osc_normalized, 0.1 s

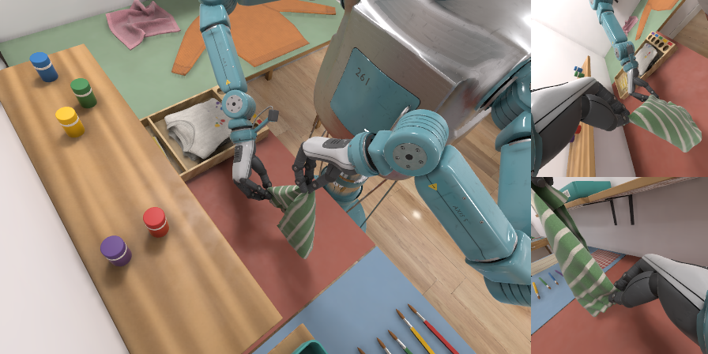R 422 2 168, -27 73 -63, 94 33 -3, 0, tips 15 37 125, 21 50 126, 6 48 126. L 424 95 354, 24 7 -97, -18 98 2, 0, tips 15 -40 124, 22 -49 125, 6 -46 125. Base. Camera 715 248 866, -39 -35 -85, -79 61 11

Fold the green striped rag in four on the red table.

[-0.015, -0.027, 0.017, -0.059, -0.009, -0.033, 1.00, 0.000, 0.000, 0.000, 0.000, 0.000, 0.000, 0.000, 0.000, 0.000, -0.005, 0.014, -0.015, -0.003, 0.006, 0.072, 1.00, 0.000, 0.000, 0.000, 0.000, 0.000, 0.000, 0.000, 0.000, 0.000, 0.000, 0.000, 0.000]
